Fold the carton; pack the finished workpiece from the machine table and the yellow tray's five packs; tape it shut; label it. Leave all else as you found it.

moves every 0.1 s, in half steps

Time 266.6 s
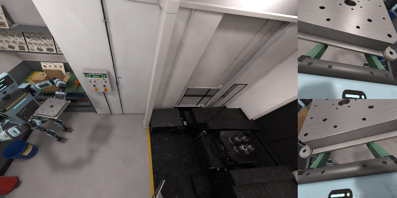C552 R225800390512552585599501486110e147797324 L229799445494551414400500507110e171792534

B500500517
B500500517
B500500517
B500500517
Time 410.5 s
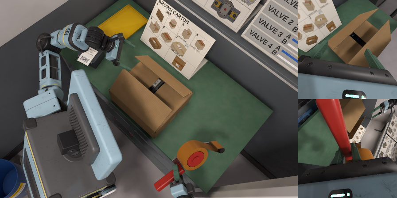C567 R535747278492547588452421538022e511757168 L488755405571570496485509402110e385756425

L547498461500506500500 B496515516
L549502461500506500500 B495515516
L549502461500506500500 B495515517
L550498456500508498500 B495516517
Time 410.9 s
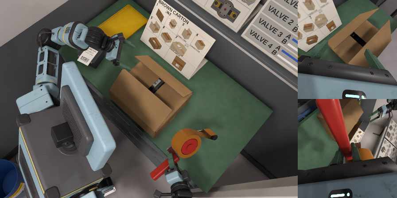C567 R530747290487547587450421535022e511757177 L488755405571571496485509402110e385754430

R500496498 L552498456500508498500e558488502 B496516517
Re502498500 L552500458500506500500 B496516517
L550500458500506500500 B495516517
L550498456500506500500 B495516517
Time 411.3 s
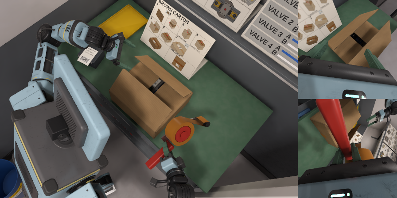C567 R525747301482547587448421532022e512757188 L488755406571570496485509401110e386752435

L548500457500506500500 B495515517
L547500461500506500500 B495515517
L547502461500506500500 B496514516
L543500464500506498500 B496514515
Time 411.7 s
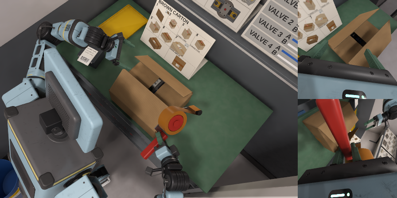C567 R519747312478547586446421530022e512757198 L487755406571571496486509401110e386751437

L544500466500506498500e545488490 B496513514
L538500469500506500500 B496512513
L534498470 B497511512
L533502472500504500500 B497510511
